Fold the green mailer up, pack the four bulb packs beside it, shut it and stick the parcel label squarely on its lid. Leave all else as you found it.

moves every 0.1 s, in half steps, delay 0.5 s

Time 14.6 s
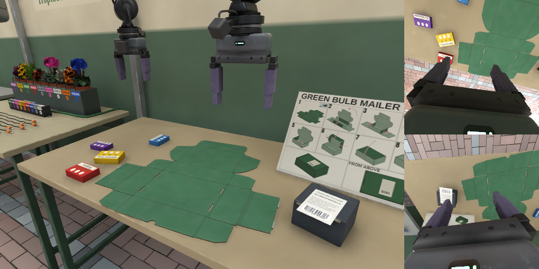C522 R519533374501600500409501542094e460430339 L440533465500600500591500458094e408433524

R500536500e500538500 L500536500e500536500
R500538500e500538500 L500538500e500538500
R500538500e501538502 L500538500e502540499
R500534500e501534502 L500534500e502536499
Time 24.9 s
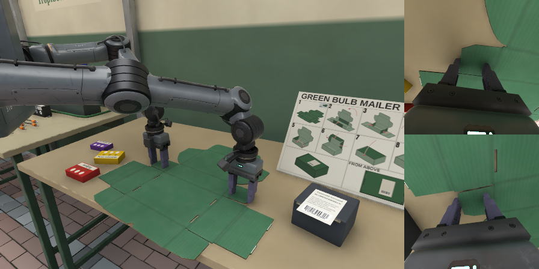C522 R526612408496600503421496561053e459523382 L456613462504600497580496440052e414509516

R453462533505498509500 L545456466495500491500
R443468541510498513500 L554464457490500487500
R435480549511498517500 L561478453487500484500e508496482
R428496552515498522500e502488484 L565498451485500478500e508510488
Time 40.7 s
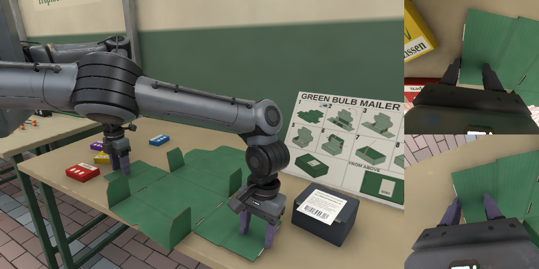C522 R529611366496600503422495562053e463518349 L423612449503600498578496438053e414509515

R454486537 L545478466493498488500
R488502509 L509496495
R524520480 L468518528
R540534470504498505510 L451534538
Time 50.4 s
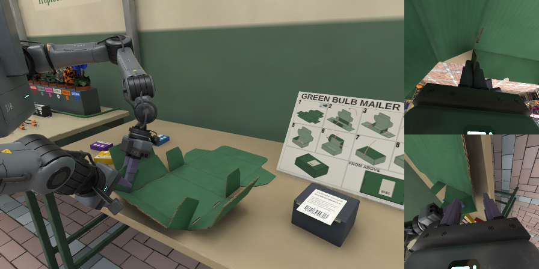C522 R443598393517572568452566442051e410520278 L439601416469585457578497438006e420510503

R499500498500500500460
R499500498500500500469
hold
hold
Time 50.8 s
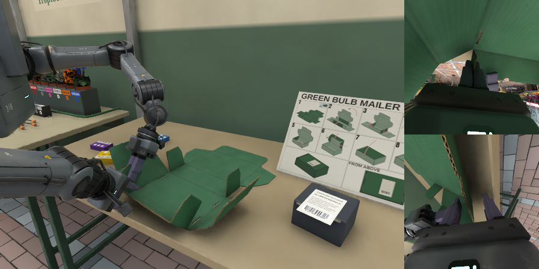C522 R445606401517571568452566442051e428518288 L440601417463579450578497438006e419514505

hold
L500504500501500502516
hold
hold
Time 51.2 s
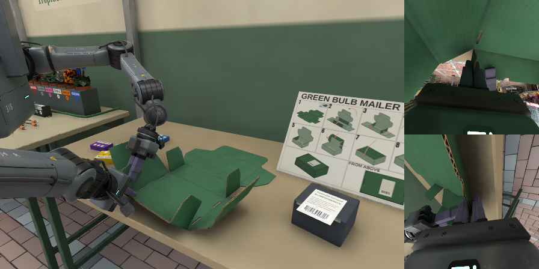C522 R445606402517571568452566442011e429518289 L440601417464579451578497438006e419514505

hold
hold
R497504497
L503492503
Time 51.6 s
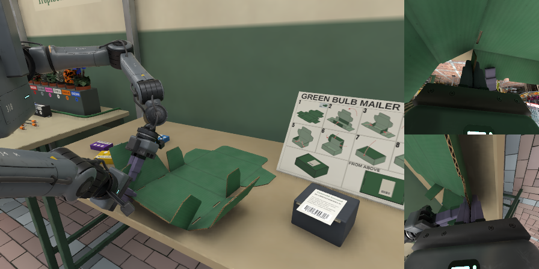C522 R445606402517571568452567443007e429518289 L440601417463579451578497438006e419513505

L514468518
L526446535500496500500
L536444544505488502500
R498502501495500504500 L538454543511476502540
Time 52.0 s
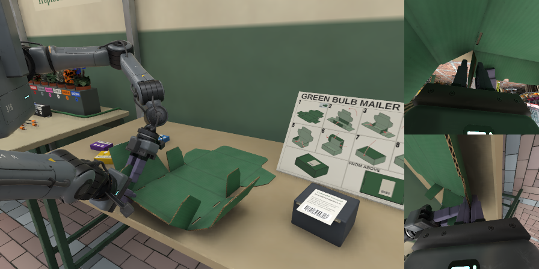C522 R445607401517571569453567443007e428519288 L440602417463579451578498438022e420514505

R501498504485498512500 L533472536520462503540
R505496509473498523500e557474547 L529486530525450503540
R511494513463498532500e579474572 L527494526525446503540
R512496515454498537500e591476598 L528496528527446504540
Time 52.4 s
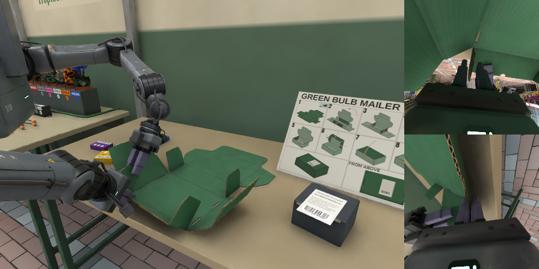C522 R445607401517571569453567443007e428519288 L443595421464579450579498439022e418510508

R513498516452500538500 L528496528527446504540e499484496
R512502515454500537500 L528496528527446503540
R511506513458500531500 L527496526527446503527
R508512510465500526500 L527500526526446505500
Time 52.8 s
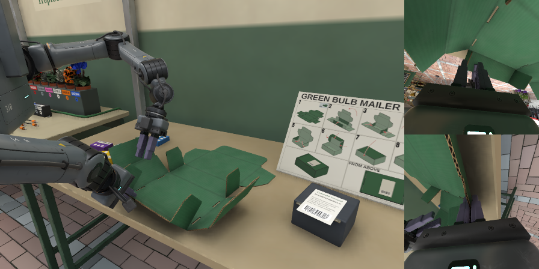C522 R445606402511578561447557437007e434516292 L450588429475585453593506463023e415505513

R505514507477500518500 L526496524526446505500
R501516502487500510500 L526496524527446504500
R497516499493500503500 L525498525527446503500
L524500529525448503500e512474454
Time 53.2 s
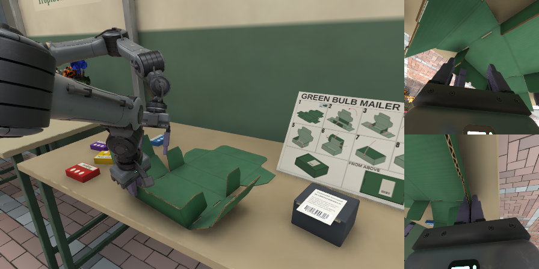C522 R448604405487593534437519424007e451508314 L457587435491593464599512506081e414502513

L526502539523456504500e509466456
L530506549519466504500e504472466
L527512558509482501500e498482490
L522512558e494490511
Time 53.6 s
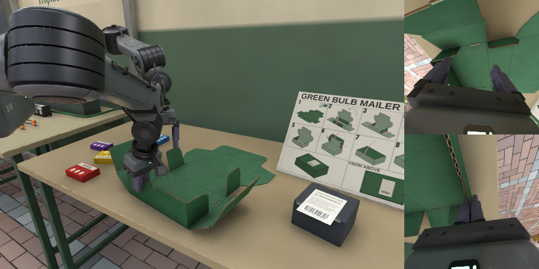C522 R450603408474595518436497423007e458505328 L463587441499598482587510548093e417500508

L512508536500500500500e496500512
hold
hold
hold
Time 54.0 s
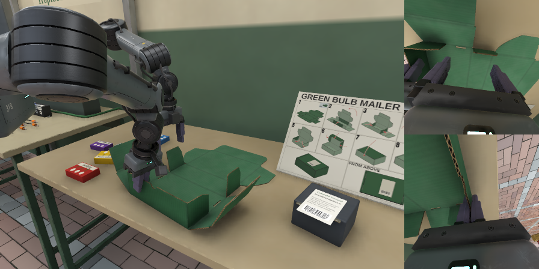C522 R450603408474595517436497423007e458505329 L470587449500600498566501575093e419495499

hold
hold
L496500500
hold
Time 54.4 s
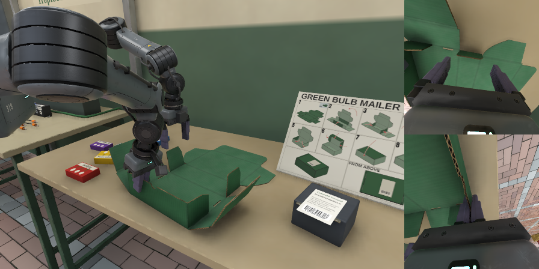C522 R450603408474595517436496423007e458505329 L473589457500600499564501577093e418494501

L497500499
hold
hold
L498504501
L496522501
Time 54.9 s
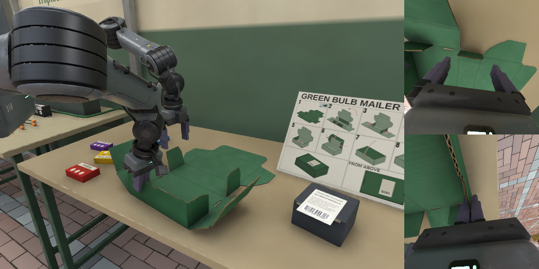C522 R450603408474595517436497423007e458505329 L473589457500600500564500577093e418494501

L495540504
L494554502
L496556500
L494544496
L494526496500498500496
L491512493
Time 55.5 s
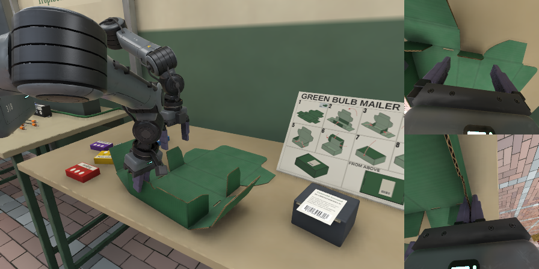C522 R450603408474595517436497423007e458505329 L473591457500600500564500577093e418495501

L487504488500500500500
L485496482
L482490481
L478484476
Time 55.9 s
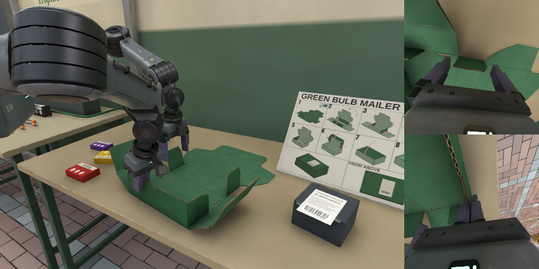C522 R450603408474595517436497423007e458505329 L472602457500600500564501577093e420502501

L474478471e498480494
L471476464
L467476459
L464480456
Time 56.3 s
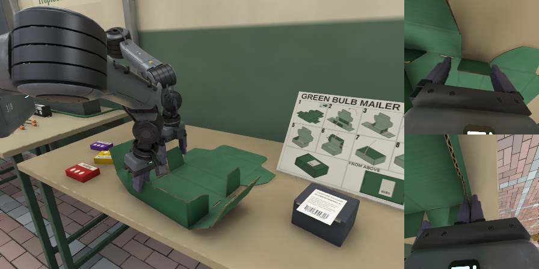C522 R450603408474595517436496423007e458505329 L470603455500600500564500577090e420502500

L464486456
L463492454
L461498455
L464504458
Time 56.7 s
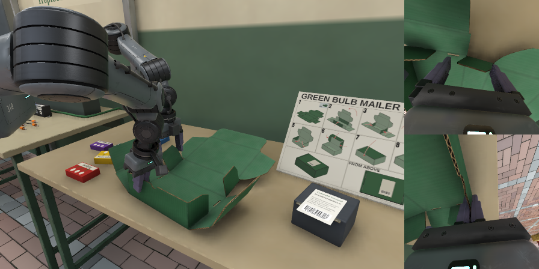C522 R450603407474595517437496423007e458505329 L467597451501600501563498577091e420498500

L467510464
L471514468
L475518473
L479518480
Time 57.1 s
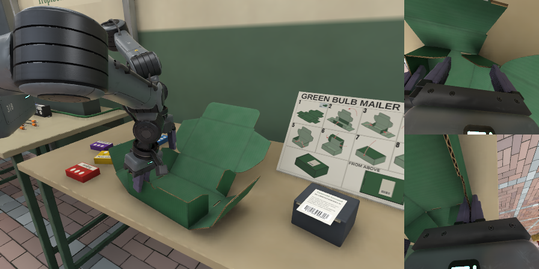C522 R450603407474595517437496423007e458505329 L461592443501600501564498577090e420496497

L484516487497500503492
L489516494
L494518496497500503485
L497518497e502506499
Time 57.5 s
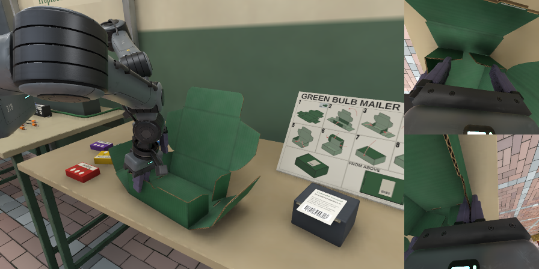C522 R450603407474595517437496423007e458505329 L456593436501600501564498577090e421496495

L496516495496502501492
L495514493
L495514491
L495514491497500503500
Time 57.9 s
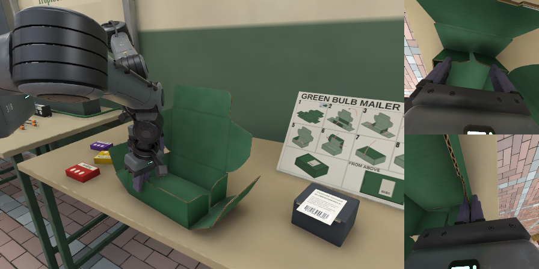C522 R450603407474595517437496423007e458505329 L453594433501600501564499577089e421498493

R495516498498502501517
hold
hold
hold
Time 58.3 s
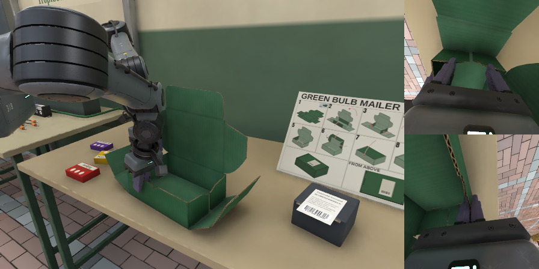C522 R450603407474595517437496423007e458505329 L454595432501600501564498577070e421497492

hold
hold
R497496499
R497476497
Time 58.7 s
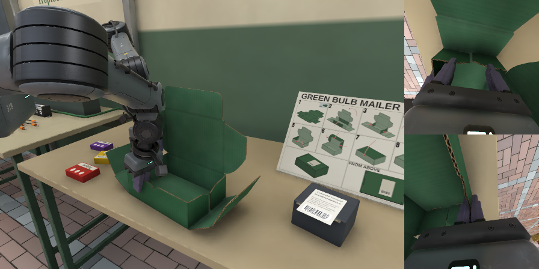C522 R450603407474595517436496423007e458505329 L454595432501600501563499577069e422498492

R499452496
R509428490500502500500
R522416479500510500506
R548430458497530499500
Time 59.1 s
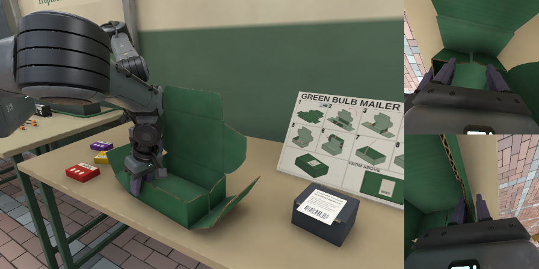C522 R450605407474595516436495423024e458506330 L454595432501600500563500577070e422498492

R575452439496548500500
R587466430496558500500
R590472427496560500500e467496448
R590476429495558498500e472494461
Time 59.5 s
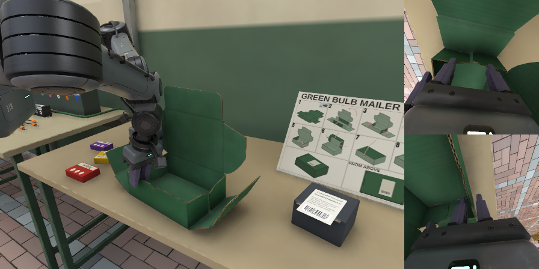C522 R451595407474595517435496424024e456501327 L454595432500600500563500577070e421498492

R594478432495558498500e481500473
R600486442495560498500e495502493
R605494451495560498500e505498509
R610498457495558498500
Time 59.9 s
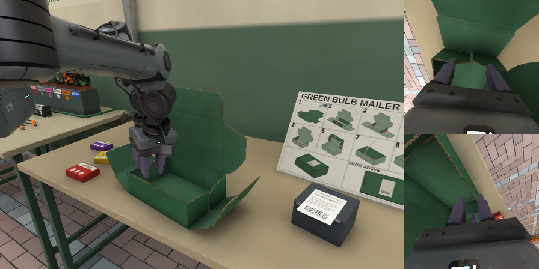C522 R466582395481596522414495449030e449498314 L454595432500600500563500577070e422498492

R611498461495558498500
R611500461495560498500
R610502462495558498500
R598502466495552498500
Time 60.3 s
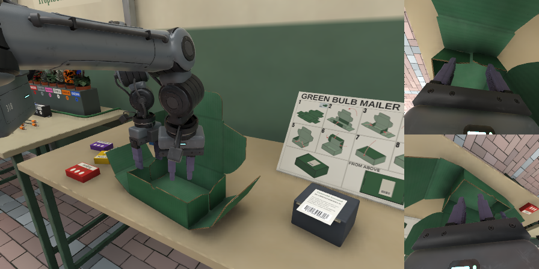C522 R488577380493597525400495492030e445497307 L454595432500600500563500577070e421498492

R580502473495542498500
R544502485497524497500
R514502497
hold
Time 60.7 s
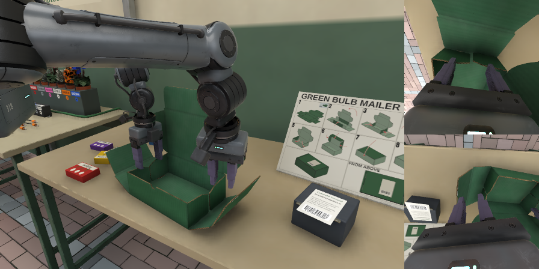C522 R513577371505597522407496537030e449498314 L454595432500600500563500577070e421498492

hold
hold
hold
R495504498
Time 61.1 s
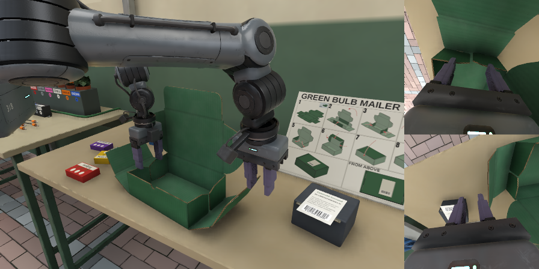C522 R530576365512598517423498564030e454499323 L454595432500600500563500577070e422498492

hold
R496502500
hold
hold
hold
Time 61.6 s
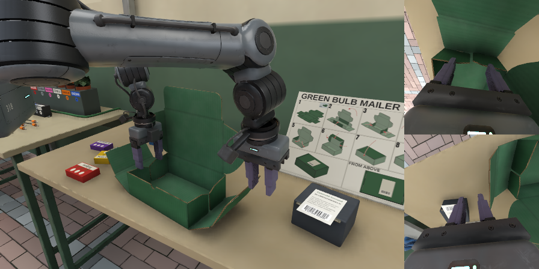C522 R530576365512598517423499564030e455499323 L454595432500600500563500577070e421498492

R502528499500500500510
R505556502e509518512
R507576506
R505580509500498500530
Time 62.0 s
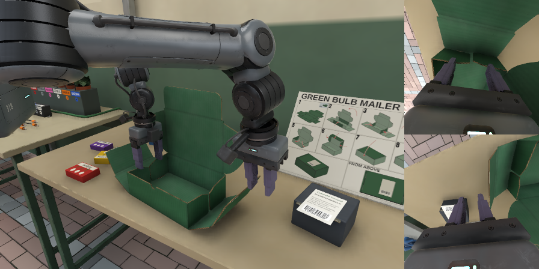C522 R530577365512598517423499564030e454499323 L454595432500600500563500577070e421498492

R492572514
R479556523500500500540
R473532523500500500528
R469512520
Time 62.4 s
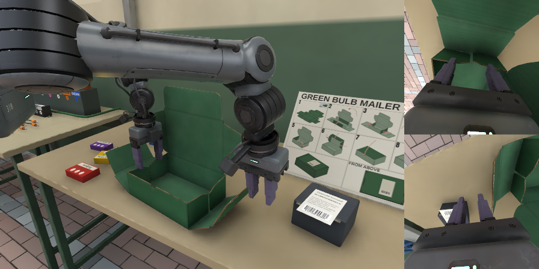C522 R531585366512598517423499564030e455501324 L454595432500600500563500577070e421498492

R461492528
R452476538500500500504
R451462538503500497500
R455454534507500495504e481474469
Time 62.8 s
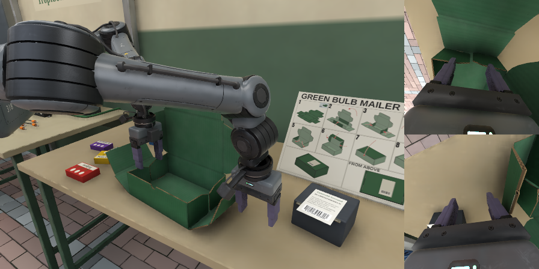C522 R529599370512598517422499563074e457508326 L454595432500600499564500577070e421498492

R457454534507500495500e484474474
R456460536507500495500e488488479
R454476541507500495500e490500480
R451498545509500496500e492506486
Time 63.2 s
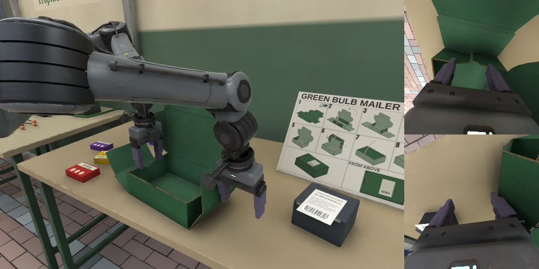C522 R520596377512598517422499563084e456508323 L454595432500600499564500577070e421498492

R449522546511498496500
R447540546511498496494
R453544544513498495500
R464538540515498494476
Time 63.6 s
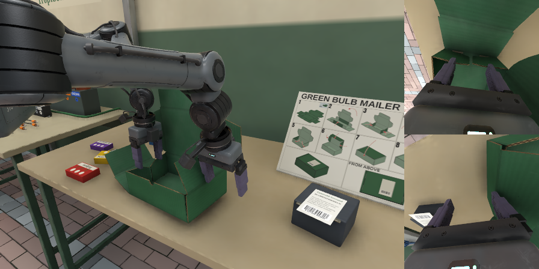C522 R511586385517596522423500563088e452503316 L454595432500600500564500577070e421498492

R473530530513500495500
R487526516510502494485
R503524503510500494500
R516528492510500492490
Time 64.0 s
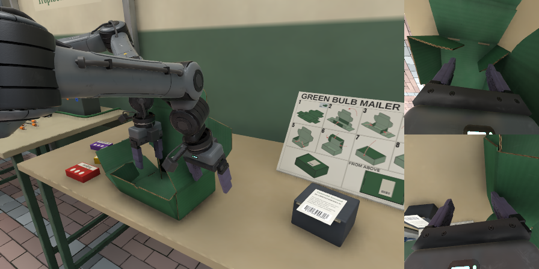C522 R503591392523594527423501563087e450506313 L453595433500600503562498578071e422498491

R517538489510500492500
R509542496510500492490
R504536500507500495500
R503526501504500499479e501508504
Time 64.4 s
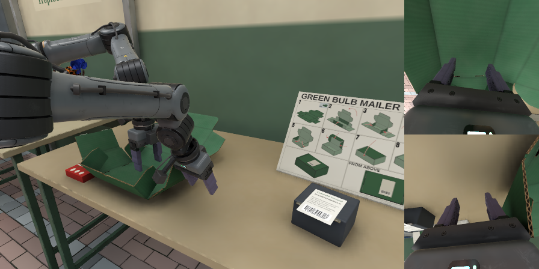C522 R498597399527590535422499563060e449511311 L453597431500600500564500577070e422499492

R507512495
R513502489500500500487
R515498488
R513496490
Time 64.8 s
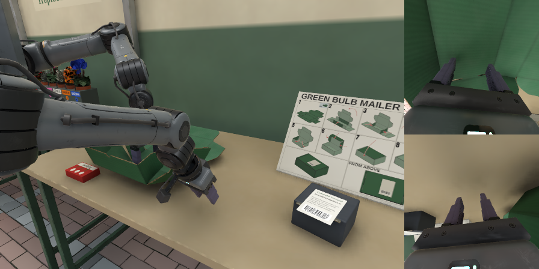C522 R501605397532585541422499563040e447517307 L453597431500600500564500577070e422499492

hold
R504502499500500500504
R501510497 L500500500
R503518497
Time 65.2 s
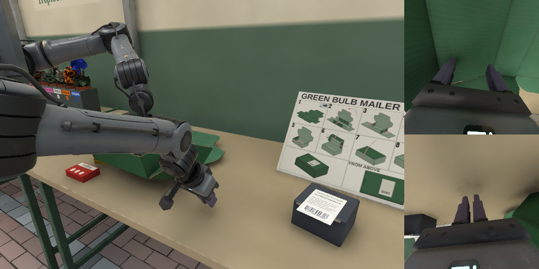C522 R503607395532585542422499563013e447518307 L453597431500600500564500577070e422499492

R503522497
R500522500
R498518501
R500514500
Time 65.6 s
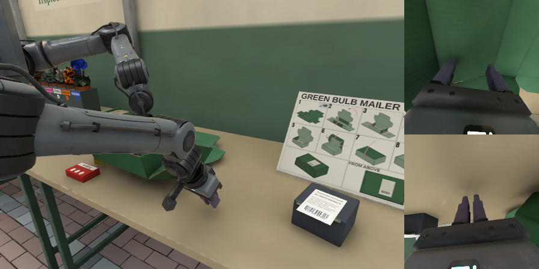C522 R505607395532585542422499563013e447518307 L453597431500600500564500577070e422499492

R502510499
R502510499
hold
hold
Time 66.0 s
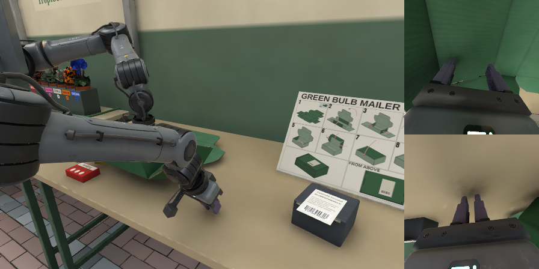C522 R505612394532585542422499563017e447519307 L453597431500600500564500577070e422499492

R494488490500500500534 L501496502
R488462479 L501492504
R480430469e469468458 L503488503
R473410459500498500500e457462450 L503486503e498494501
R462402457497490499500e446468444 L504486505e497492503
R448402456497478497500e439476442 L502484506e495488504
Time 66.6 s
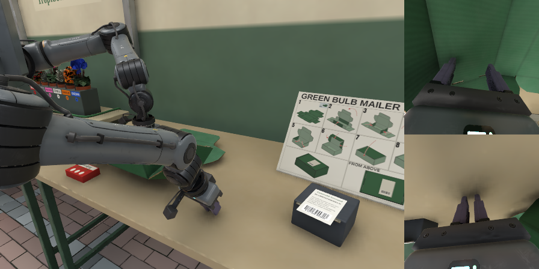C522 R505612394532585542422499563017e447520308 L453597431500600500564500577070e422499492

R435406459493462494500 L503482507
R425412462493448492500 L503482507
R416416472492442490500 L505478507
R408426489492440490500 L505476509
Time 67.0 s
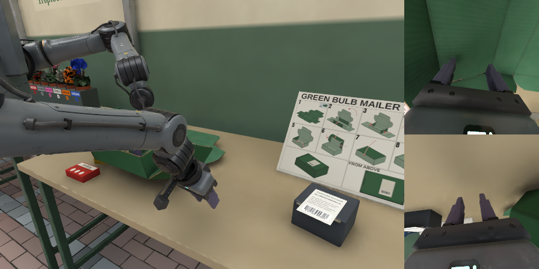C522 R501599388532585542422499562044e440514299 L454594432500600500564500577070e421497493

R404452524490440491500 L507476512
R405478558490440491500 L506476515
R406492577491438493500 L507478517e492478507
R405498582491440493500 L507480517500500500524e491476505
